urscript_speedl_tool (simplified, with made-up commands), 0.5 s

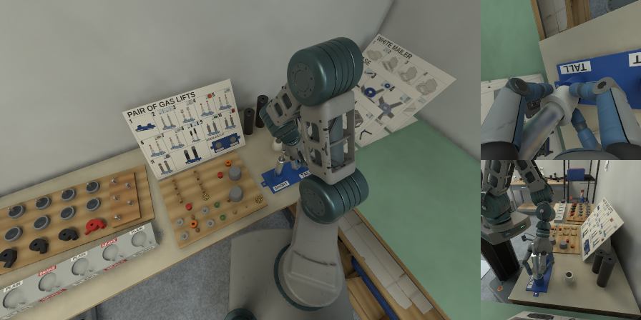R 261 701 474, 51 85 12, -74 37 56, 42, tips 0 -30 158, 30 0 157, 0 31 158, -31 0 158. Base. Head 1 57. Camera 788, 0 84 55, 100 0 0

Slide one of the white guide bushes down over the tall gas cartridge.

speedl(in_tool([0.000, 0.000, 0.000, 0.00, 0.00, 0.00]), a=5)
rq_move(165)
set_thumb([0.000, -0.031, 0.004])
set_index([0.035, 0.000, 0.006])
set_middle([0.004, 0.035, 0.005])
set_ring([-0.037, 0.000, 0.007])
set_base([0.000, 0.000, 0.000])
set_head([0.00, 0.00])
